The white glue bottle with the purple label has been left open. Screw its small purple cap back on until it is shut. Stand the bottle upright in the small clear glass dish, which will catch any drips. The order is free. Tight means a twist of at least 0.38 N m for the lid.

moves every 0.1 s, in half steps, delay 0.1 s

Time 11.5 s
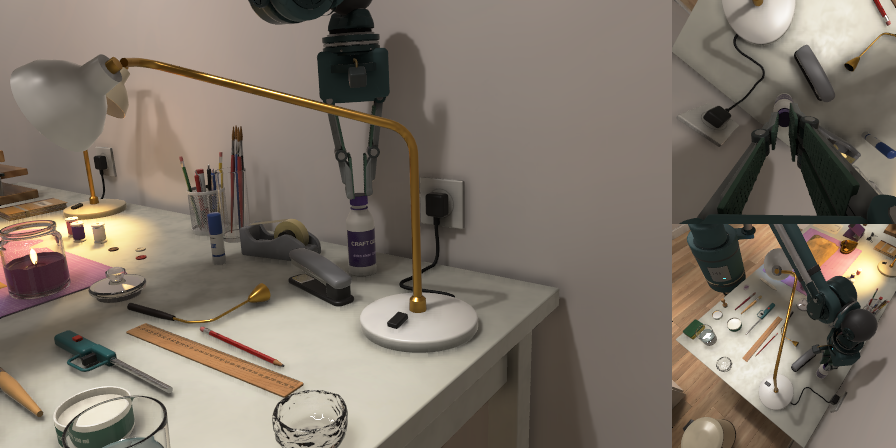C515 R505549496500600500401500513018e394397416

R501518502500594500500
R501518502502594499500
R501518502502594499500
R501518502500594500500
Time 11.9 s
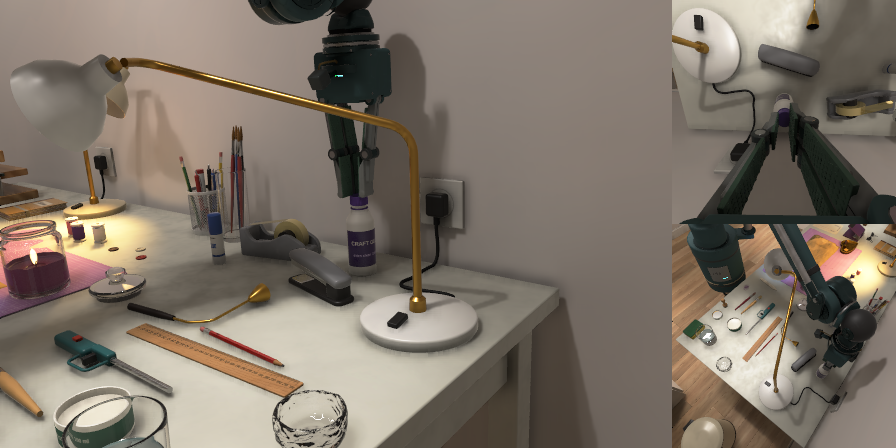C515 R505549496500600500434500575018e394396415

R502518504500592500500
R502518504500594500500
R501518502500594500500
R503518501499594498500
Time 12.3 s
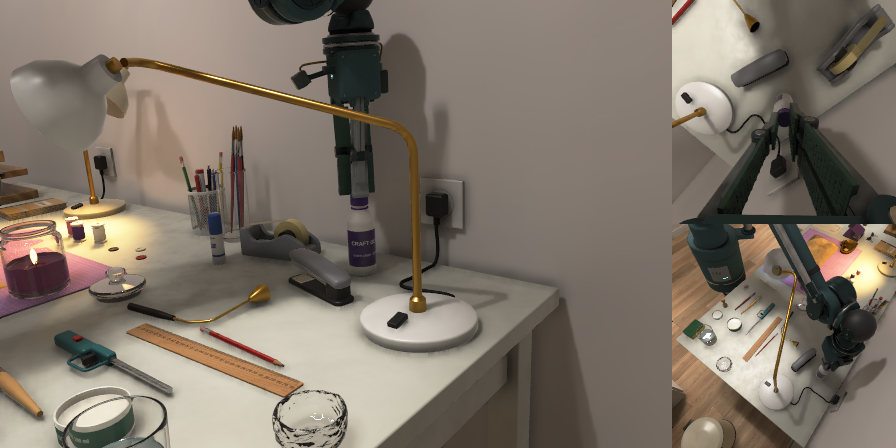C515 R505549496500600500499500600018e394397416

R503518501499594498500
R503520503500594500500
R503522501500592500500
R503522501500594500500
